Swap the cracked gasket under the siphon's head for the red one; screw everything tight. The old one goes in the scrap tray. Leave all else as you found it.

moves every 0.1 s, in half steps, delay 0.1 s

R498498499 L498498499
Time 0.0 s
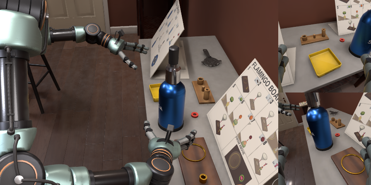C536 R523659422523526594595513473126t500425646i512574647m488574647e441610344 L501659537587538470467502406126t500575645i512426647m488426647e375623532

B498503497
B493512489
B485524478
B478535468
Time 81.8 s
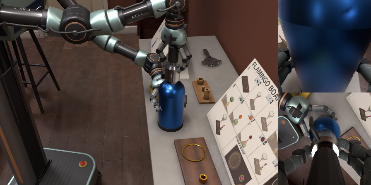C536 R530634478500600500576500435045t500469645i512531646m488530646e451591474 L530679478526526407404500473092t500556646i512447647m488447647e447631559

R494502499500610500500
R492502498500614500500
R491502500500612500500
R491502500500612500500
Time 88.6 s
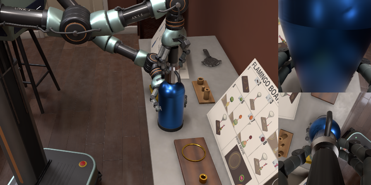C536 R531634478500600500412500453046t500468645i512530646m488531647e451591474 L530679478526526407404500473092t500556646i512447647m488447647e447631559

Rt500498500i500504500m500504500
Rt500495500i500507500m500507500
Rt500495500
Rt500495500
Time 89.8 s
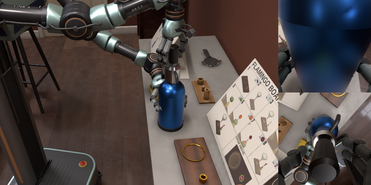C536 R530627478500600500435500424062t500459646i512538646m488539646e452588474 L531679478526526407404500473092t500556646i512447647m488447647e447631559

R496496500500382500500
R495498502500382500500
R495498502500380500500
R495498502500380500500
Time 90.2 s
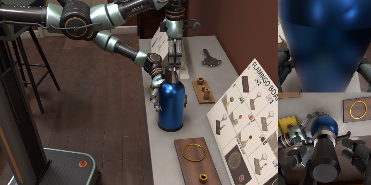C536 R530627478500600500513500401062t500459646i512538646m488539646e452587474 L531679478526526407404500473092t500556646i512447647m488447647e447631559

R496498500500384500500
R494498499500384500500
R494498499500384500500
R493496501500382500500
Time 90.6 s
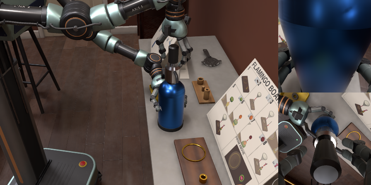C536 R530627478500600500582500442062t500459646i512538646m488539646e452587474 L531679478526526407404500473092t500556646i512447647m488447647e447631559

R495496502500380500500
R495498502500384500500
R496498500500382500500
R494498499500382500500
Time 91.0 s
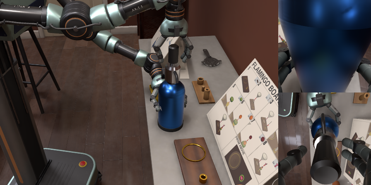C536 R530627478500600500599500512062t500459646i512538646m488539646e452588474 L531679478526526407404500473092t500556646i512447647m488447647e447631559

R494498499500380500500
R494498499500382500500
R496496500500382500500
R495496502500382500500
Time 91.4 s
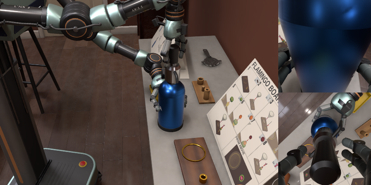C536 R530627478500600500550500587062t500459646i512538646m488539646e452588474 L531679478526526407404500473092t500556646i512447647m488447647e447631559

R495496502500382500500 Lt500471498
R493498501500382500500
R494498499500384500500
R494498499500384500500
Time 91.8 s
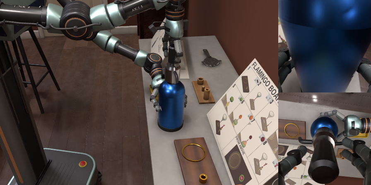C536 R530626478500600500478500598062t500459646i512538646m488539646e452588474 L531679478526526407404500473092t500556646i512447647m488447647e447631559

R496498500500384500500
R495498502500384500500
R495500502500386500500
R495520502500422500500
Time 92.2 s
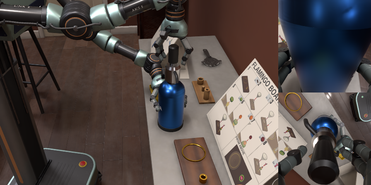C536 R530627478500600500409500542062t500459646i512538646m488539646e452587474 L531679478526526407404500473092t500556646i512447647m488447647e447631559

R494544499500466500500t500503500i500497500m500497500
R494542499t500512500i500488500m500488500
R496524500t500512500
Rt500502500i500499500m500499500
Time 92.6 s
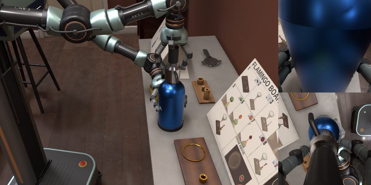C536 R530634478499600500402499518055t500463646i512535647m488535647e452590474 L531679478526526407404500473092t500556646i512447647m488447647e447631559

Rt500507498i500497499m500498499
R493500501t500517495i500489497m500491497
Rt500525492i500483496m500484496
R491498500500504500500i500484496
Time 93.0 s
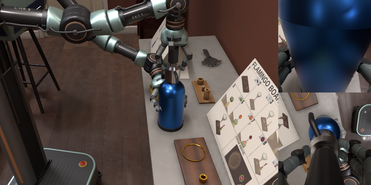C536 R530635478499600500402499518046t500467645i512531646m488530646e452590474 L531679478526526407404500473092t500556646i512447647m488447647e447631559

R491496500500542500500t500527492i500480495m500481496
R493496501498586499500
R493498501498614499500i500480495
R493498501500616500500m500482495
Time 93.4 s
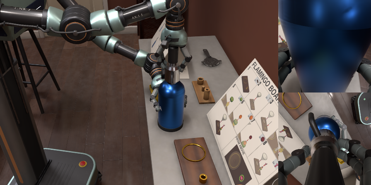C536 R530635478500600500416500554044t500468645i512530646m488529646e452591474 L531679478526526407404500473092t500557646i512448647m488447647e447631559

R493498501501618498500
R494498499500618500500
R493498501500620500500
R493498501500618500500
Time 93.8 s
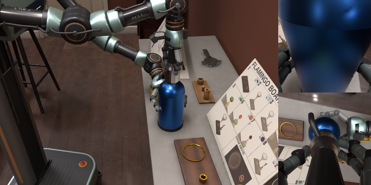C536 R530635478500600500483500599044t500468645i512530646m488529646e451591474 L531679478526526407404500473092t500557646i512448647m488447647e447631559

R493498501498620499500
R491498500500618500500
R493498501500618500500
R493498501499620502500
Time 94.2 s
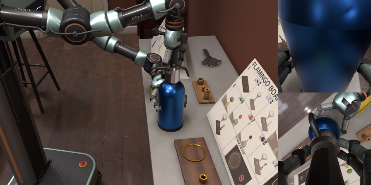C536 R530635478500600500552500585044t500468645i512530646m488529646e451592474 L531679478526526407404500473092t500557646i512448647m488447647e447631559

R492498503499620502500
R492498503500620500500
R492498503500620500500
R492498503500620500500
